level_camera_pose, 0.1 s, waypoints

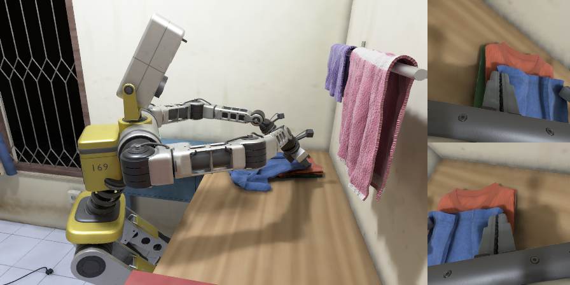R 374 494 1076, 62 69 38, 37 17 -91, 2. L 351 496 1225, 74 65 -16, 4 -29 -96, 2. Base. Camera 563, 0 36 93, 100 -1 0
R594624519562569538537517409002 L588624556574565484504471404002 B500500500

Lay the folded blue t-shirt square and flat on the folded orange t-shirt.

R596624519561570538537517409000 L590624556573566484505471404001
